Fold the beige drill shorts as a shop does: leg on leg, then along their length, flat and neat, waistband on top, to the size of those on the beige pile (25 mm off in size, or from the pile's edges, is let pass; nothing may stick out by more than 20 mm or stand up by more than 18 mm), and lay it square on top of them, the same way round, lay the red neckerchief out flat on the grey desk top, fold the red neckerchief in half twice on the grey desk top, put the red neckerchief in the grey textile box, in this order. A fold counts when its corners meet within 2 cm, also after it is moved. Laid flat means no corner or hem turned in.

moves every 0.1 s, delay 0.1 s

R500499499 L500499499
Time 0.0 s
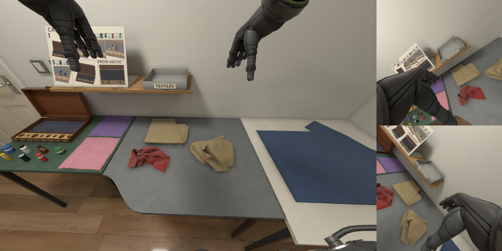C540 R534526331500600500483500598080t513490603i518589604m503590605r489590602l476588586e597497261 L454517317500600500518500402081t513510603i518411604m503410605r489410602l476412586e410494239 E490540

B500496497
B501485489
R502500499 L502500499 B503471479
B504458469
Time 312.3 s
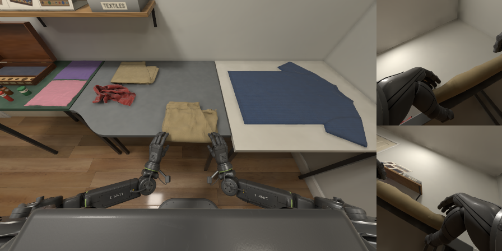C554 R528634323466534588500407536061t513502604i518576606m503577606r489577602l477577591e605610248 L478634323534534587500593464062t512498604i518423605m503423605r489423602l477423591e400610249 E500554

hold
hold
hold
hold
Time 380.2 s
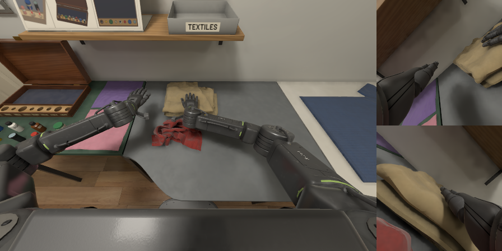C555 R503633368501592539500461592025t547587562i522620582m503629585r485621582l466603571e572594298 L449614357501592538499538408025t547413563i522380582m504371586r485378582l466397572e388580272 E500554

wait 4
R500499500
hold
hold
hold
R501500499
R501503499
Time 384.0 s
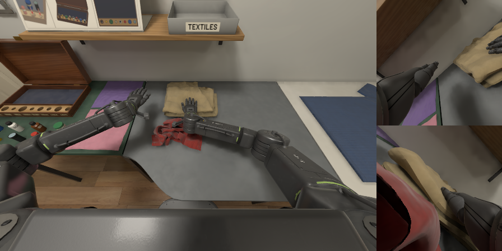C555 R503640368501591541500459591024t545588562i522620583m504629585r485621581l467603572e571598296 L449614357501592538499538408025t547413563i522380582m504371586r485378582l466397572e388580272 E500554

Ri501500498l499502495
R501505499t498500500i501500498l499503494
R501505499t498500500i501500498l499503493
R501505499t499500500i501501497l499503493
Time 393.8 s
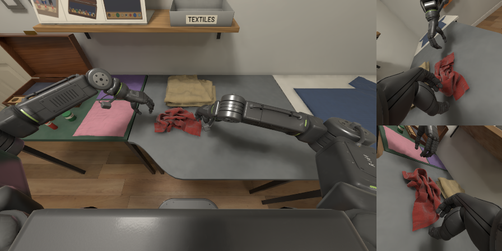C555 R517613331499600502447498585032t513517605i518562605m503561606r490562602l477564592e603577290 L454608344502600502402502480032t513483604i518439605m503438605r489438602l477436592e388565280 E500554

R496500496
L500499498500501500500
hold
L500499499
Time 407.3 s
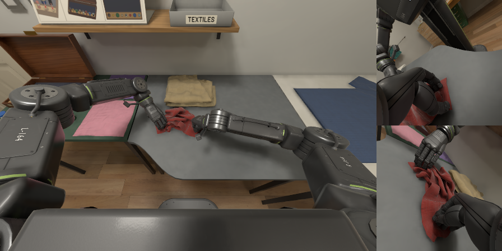C555 R513632333500600500446500584000t512543603i518541605m504539605r490538602l477540592e598586289 L464632343511599502437506577032t513483604i518439605m504437606r489438602l477436592e413561303 E500554

R503489497500498500500 L497500499504498482500m500501499
R503490498500498500500 L497501498503498482500e489512491
R502491498t501494501i500501500m499502500r500504500l500504500 L497501499503498483500
R502493499500499500500t500493501m499503501 L498502499502499488500
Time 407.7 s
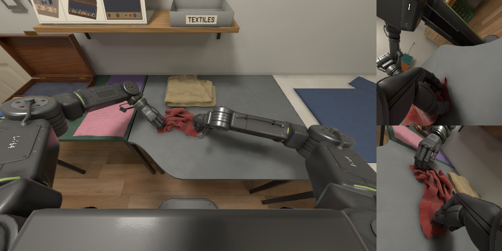C555 R514628333500600500444500583000t512543603i518541605m504539605r490538602l477540592e599584290 L463632343533594507437516576032t513483604i518439605m504438605r489438602l477436592e407565299 E500554

Rt500495500i501500500m499502501 Lt500501501
R501499499t500498499
Rt500500499 L502501499500500500500t501502501
Ri500497499
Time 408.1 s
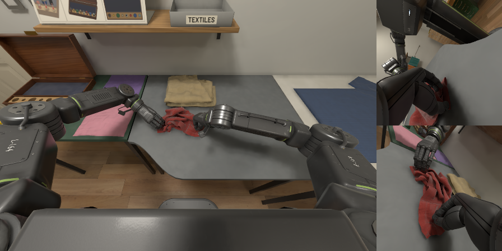C555 R515626333500600500444500583000t512539603i519543606m503540605r490542602l476544592e600583290 L463632343543590509439521576031t511482604i518439605m504438605r489438602l477436592e406567297 E500554

Ri500498499
R503499499500499500500 L501502499
R517495495500494500500
R534492490500489500500t499500499m499502501 Lt502503500
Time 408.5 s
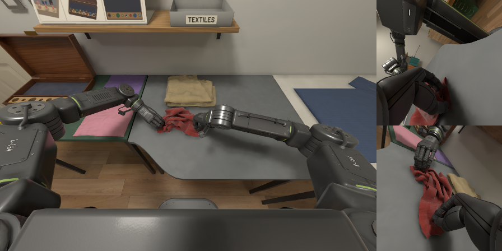C555 R515627333500600500443500582000t512540602i520542605m503540605r490542602l476544592e600583290 L463632343542590509439521576031t512482604i518439605m504438605r489438602l477436592e405567297 E500554

R545489487500486500500
R549488486500485500500 Lt502504501
R550488486499484500500
R547488487499484500500 Lt502503501
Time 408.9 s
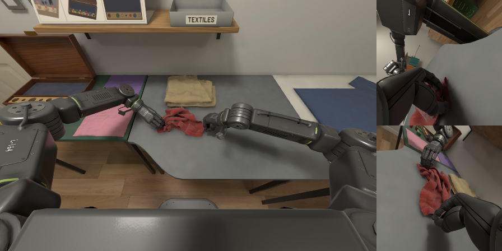C555 R530623328500600500430500571000t511539602i520542605m502540605r490542602l476544592e616574277 L463632343542590509439521576031t512482604i518439605m504438605r489438602l477436592e405567297 E500554

R533492491i500499500
R516496495500495501500
R504499498500498500500
hold
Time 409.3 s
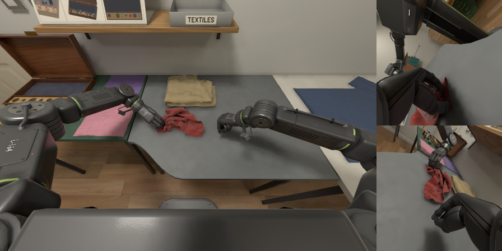C555 R540620326500600500422500563000t511539602i520542606m502540605r490542602l476544592e621570271 L463632343542590509439521576031t512483605i518439605m504438605r489438602l477436592e405567297 E500554

Lt503504500
R497499501500501500500
R479500506500507500500t499493501i500505501m499507501r499504500l499506501
R460500512500514500500t499479502i501517503m499518502r499515502l498515501e473514535
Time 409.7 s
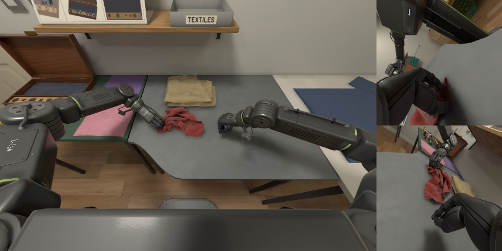C555 R541620326500600500422500563000t511539602i520542606m502541605r490542602l476544592e621570271 L463632343542590509439521576031t512483604i518439605m504438605r489438602l477436592e405567297 E500554

R449501516500517500500t499471501i500525501m499527502r499522501l500523500
R449501516500517500500t500477501i499520500m501520500r501521499 Lt501502500r500501500l500502500
R456502515501514500500t501487500i499514499m502511499l501511499 Lt501496500i500502500m500501500r500505500l500505500
R463504513501511500500i498505498m502504498l501505499 Lt501492499i500504500m500502500
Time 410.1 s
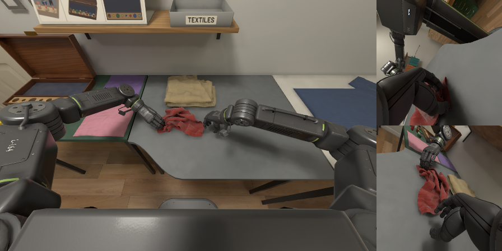C555 R526621330500600499434501575038t510514603i520564607m501565607r489563603l476565593e611575283 L463632343542590509439521576031t512483604i518439605m504438605r489438602l477437592e405567297 E500554

R471515512501508500500t501499500r500502500 Lt501492499l500503500
R478526510500505500500 Li500503500m500502500r500503500l500503500
R486523506 Lt501499500m500502500r500503500l500503500
R494513502501501500500t501501501i499499500 Lt500501501r500503500l500503500
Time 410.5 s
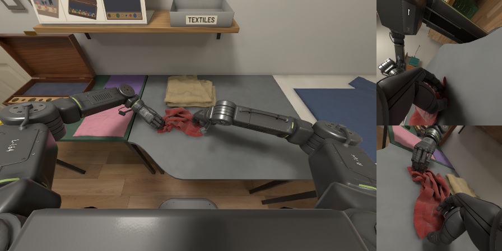C555 R515626335500600499443501582047t511509604i518569605m503569605r490569602l476570592e599582291 L463633343542590509439521576021t513475603i518443605m504440605r489443602l477442592e406567297 E500554

Rm500499500 Lt500502501
Lr500502500l500502500
Lt500502501m500501500
Lt500503501
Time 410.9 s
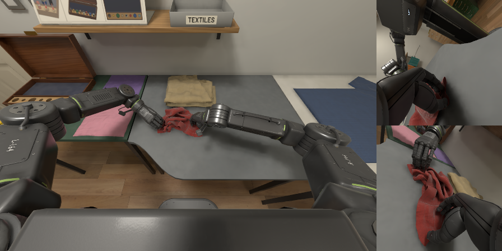C555 R513629336500600500444500583045t512510605i517568605m503568605r490569602l476570592e597584291 L463632343542590509439521576020t512475604i518444605m504442605r489447602l477445592e406567297 E500554

R500502499 Lr500501500l500501500
R500503499 Lr500501500
R500505499 Ll500501500
R500505500
R500505500
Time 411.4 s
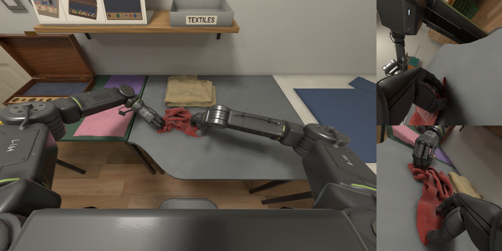C555 R513630336500600500444500583045t512510605i517568605m503568605r490569602l476570592e597584291 L463632343542590509439521576020t512475604i518444605m504443605r489448602l477446592e406567297 E500554

R500505500
R500505499
R501505499
R501505499
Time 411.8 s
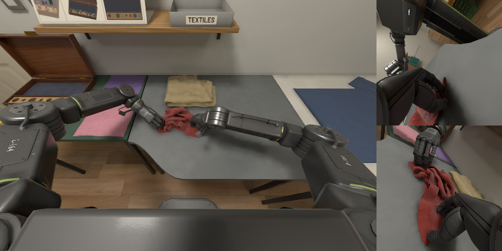C555 R513632336500600500444500583045t512510605i517568605m503568605r490569602l476570592e597585291 L463632343542590509439521576020t512475604i518444605m504443605r489448602l477447592e406567297 E500554

R501505499
R500506499
R500500500m500501500 L500500499
hold
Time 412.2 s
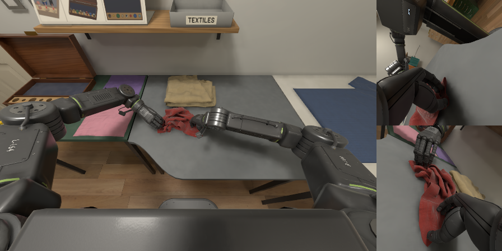C555 R513633336500600500444500583045t512510605i517568605m503568605r490569602l476570592e597586291 L463632343542590509439521576020t512476604i518444605m504443605r489448602l477447592e406567297 E500554

Ri501501500 L500500500
hold
Rt501500500
hold
Rt500502500i500498500m500498500r500498500l500498500
Rt500505500i500495500m500495500r500495500l500495500
R500501498r500495500
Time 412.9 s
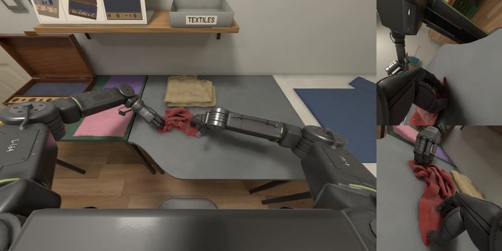C555 R513633336500600500444500583046t513510605i518569605m503569605r490569602l477570592e597586290 L463632343542590509439521576020t512476604i518444605m504443605r489448602l477447592e406567297 E500554

R500502498t500505500i500495500m500495500r500495500l500495500
R501503499t500504500i500495500m500495500r500495500l500495500
Rt500504500i500495500m500495500r500495500l500495500
Rt500505500i500495500m500495500r500495500l501495500
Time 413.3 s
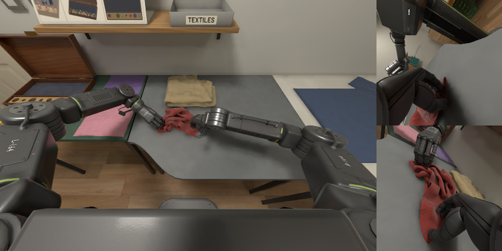C555 R513633336500600500443500583036t512514605i518563605m503562605r490562602l476563592e597586290 L463632343542590509439521576020t512476604i518444605m504443605r489448602l477447592e406567297 E500554

Ri500495500m500495500r500495500l501495500
R500502499t500505500i500495500m500495500r500495500l500495500
Rt500506500i500495500m500495500r500494500l500495500
R500503499t501506500i500495500m500495500r500494500l500495500
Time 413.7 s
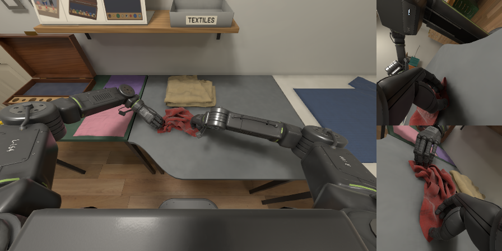C555 R513633336500600500444500583027t512517605i518557605m503556605r490556602l477557592e597586291 L463632343542590509439521576021t512476604i518444605m504443605r489448602l477447592e406567297 E500554

Rt501506500i500494500m500495500r500494500l500495500
Rt501507500i500494500m500495500r500494500l500495500
R501502500t501507500i500494500m500495500r500494500l500495500
Rt501507500i500494500m500495500r500494500l500495500
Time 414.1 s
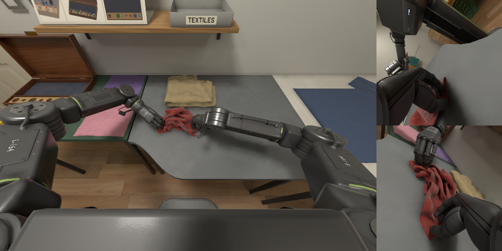C555 R513633336500600500444500583016t512522605i518551606m503550605r490548603l477550592e597586291 L463632343542590509439521576021t512476604i518444605m504443605r489448602l477447592e406567297 E500554

Rt500508500i500494500m500495500r500494500l500494500
Rt500508499i499493499m500495500r500494499l500494500
R500503499t500508499i499493498m500495500l501494500
Rt500507499i500494498m500495500
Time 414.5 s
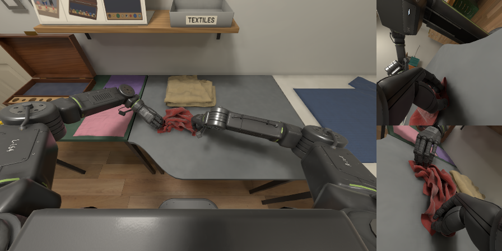C555 R513633336500600500444500583002t512529605i518544606m503543605r490541602l476543592e597586291 L463632343542590509439521576021t512476604i518444605m504443605r489448602l477447592e406567297 E500554

R500502499t500506500m500496500r500499500
Rt501506500
Rt501508499
Rt501510496i499498499m500497498
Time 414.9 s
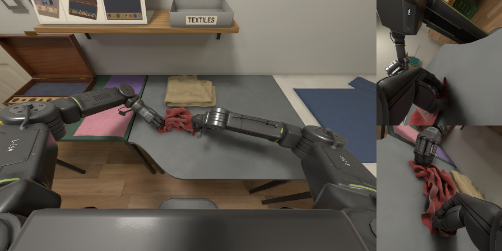C555 R513633336500600500444500583000t512533606i518541605m503539606r489538602l477540592e597586291 L463632343542590509439521576021t512476604i518444605m504443605r489448602l477447592e406567297 E500554

Rt503523490i498490496m501494496
Rt505533482i497483492m502491495
Rt506533479i497481490m502491494
R500502499t506531481i497481490m502491495
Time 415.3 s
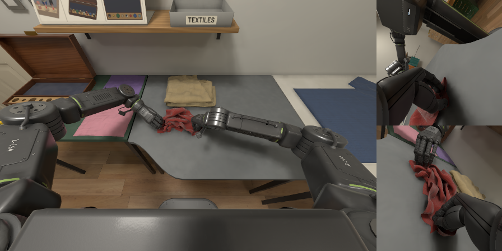C555 R513633336500600500444500583000t511540604i518541605m503538605r490538602l477539592e597586290 L463632343542590509439521576020t512476604i518444605m504443605r489448602l477447592e406567297 E500554

Rt506529482
R501503499
hold
hold
hold
R501502499
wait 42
R500501499
R500500499
R500498499
R501497499
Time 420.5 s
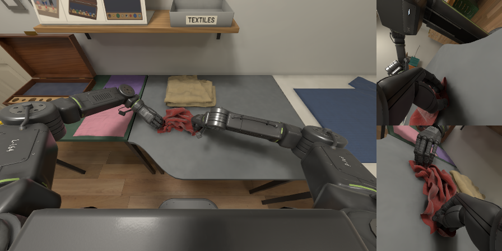C555 R513633336500600500444500583000t511545602i518541605m503537605r490538602l477539592e597586290 L463632343542590509439521576021t512476604i518444605m504443605r489448602l477447592e406567297 E500554

R501495500
R500494500
R500493500
R500493499
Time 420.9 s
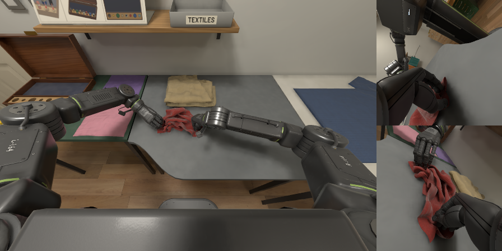C555 R513632336500600500444500583000t511545602i518541605m503537605r490538602l477539592e597585291 L463632343542590509439521576020t512476604i518444605m504443605r489448602l477447592e406567297 E500554

R500493499
R500493499
R500493499
R501493499t501492502i499501500m501504500r500504500l500504500
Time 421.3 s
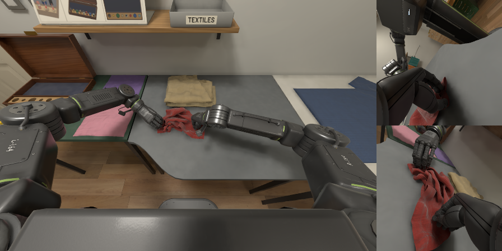C555 R513630336500600500444500583000t511545602i518541605m503537605r490538602l477539592e597585291 L463632343542590509439521576020t512476604i518444605m504443605r489448602l477447592e406567297 E500554

hold
Rt501493502
Rt501506497i499491497m500500499
Rt500503498i500493498m500501500
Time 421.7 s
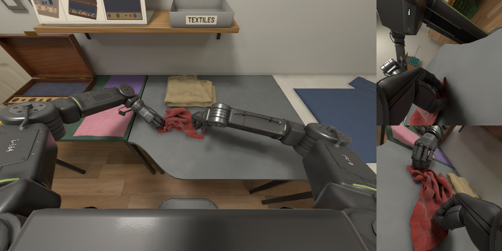C555 R513628336500600500444500583000t512541603i518545606m504539604r490542602l477543592e598584291 L463632343542590509439521576020t512476604i518444605m504443605r489448602l477447592e406567297 E500554

Rt500498500i500496499m500502501
Rt499496500m500502501
Ri500498499
Rt499498500m499502501
R500499499l500501500
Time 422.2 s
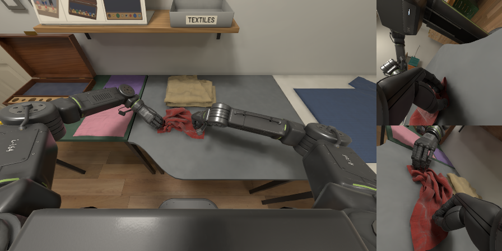C555 R513628336500600500444500583000t512541602i520543606m503539604r489542602l477543592e598584291 L463632343542590509439521576020t512476604i518444605m504443605r489448602l477447592e406567297 E500554

R500497497502495502500t498491501i501505501m499509502r499506501l499506501
R501496494504491503500t498478502i501517503m498521503r500513501l497515501
R503501490504492503500t498470502i501528503m499527503r500521501l500521500
R504506487502495502500t500476500i501522501m500519500r501515500l500516500
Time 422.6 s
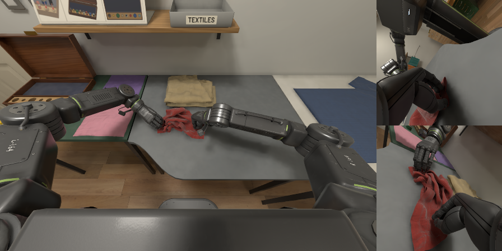C555 R513627335498600503438497579012t511527603i520550608m502553606r489551603l475554593e600584289 L463632343542590509439521576020t512476604i518444605m504443605r489448602l477447592e406567297 E500554

R503507490t501487500i499514499m501511499l501509499
Rt501496500i498507498r500507499l501506499
hold
Ri499504498m501500500
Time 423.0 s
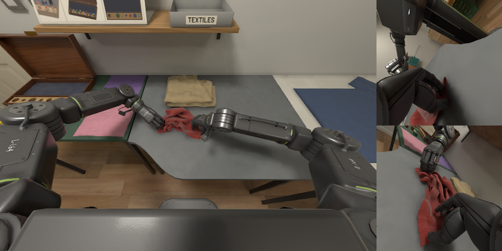C555 R514629332497600504436495577045t511510603i519567609m502568606r490564603l476567592e601585288 L463632343542590509439521576021t512476604i518444605m504443605r489448602l477447592e406567297 E500554

Rt501500500i499499498
hold
Rt501501501
Rm500500499
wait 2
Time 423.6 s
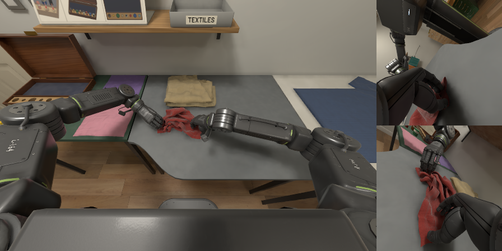C555 R514629332497600503436495577044t512511604i518568606m503568605r489568602l477570592e602585287 L463632343542590509439521576021t512476604i518444605m504443605r489448602l477447592e406567297 E500554

R501501499
R501503499
R500504499
R500505499
R500505499
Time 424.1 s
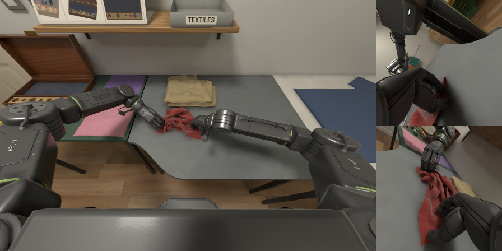C555 R514630332497600503436495577044t512511605i518568606m503568605r489568602l477570592e602585287 L463632343542590509439521576021t512476604i518444605m504443605r489448602l477447592e406567297 E500554

R500505499
R500505500
R500505500
R500505499
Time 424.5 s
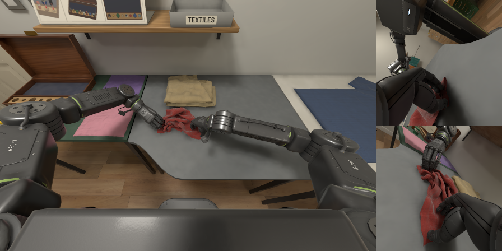C555 R514632332497600503436495577044t512511605i518568606m503568605r489568602l477570592e601586287 L463632343542590509439521576021t512476604i518444605m504443605r489448602l477447592e406567297 E500554

R500505499
R500506499
R500500500t501500500
hold
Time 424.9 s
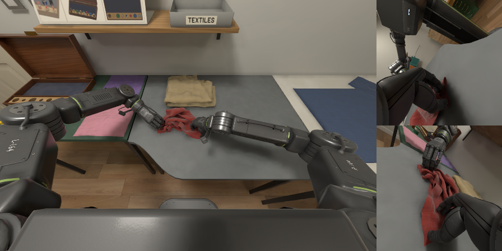C554 R514633332497600503436496577044t512511604i518568606m503568605r489568602l477570592e601586287 L463632343542590509439521576021t512477604i518444605m504443605r489448602l477447592e406567297 E500554

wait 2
Rt501501500
hold
R501500499
hold
R500501499
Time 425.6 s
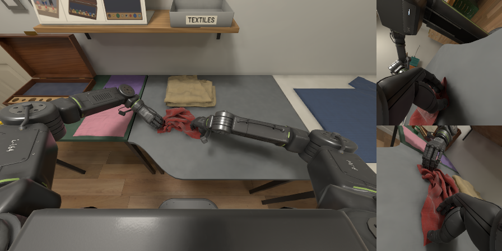C555 R514633332497600503436496577044t512511604i518568606m503568605r489568602l477570592e601586287 L463632343542590509439521576021t512476604i518444605m504443605r489448602l477447592e406567297 E500554

R500502499
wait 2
Rt500505500i500495499m500495500r500495500l500496500
hold
Ri500495500r500495500l500496500
Rt500504500i500496500m500497500r500496500l500496500
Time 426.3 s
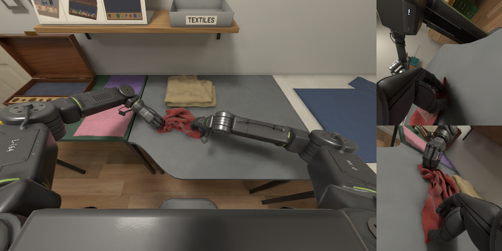C555 R514633332497600503436496577036t512514604i518563605m503563605r489563602l477566592e601586287 L463632343542590509439521576021t512476604i518444605m504443605r489448602l477447592e406567297 E500554

Ri500499500m500499500r500496500l500495500
R500502500t502517497i500492499m500496500r500495500l500495500
Rt503529491i499486496m500492498l500496500
Rt503528491i499485496m500491498r500496500l500496500
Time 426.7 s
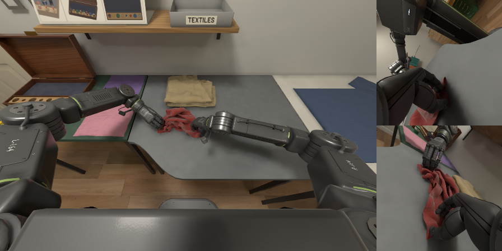C555 R514633332497600503436496577014t514530601i517554604m503558604r489558602l477560592e601586287 L463632343542590509439521576021t512476604i518444605m504443605r489448602l477447592e406567297 E500554

Rt501512496i500492498r500495500l500495500
R500500499t500497503i500498501m500497501r500494500l500494500
R500501499t499494503i500499501r500494500l500495500
Rt499493503r500495500l500495500
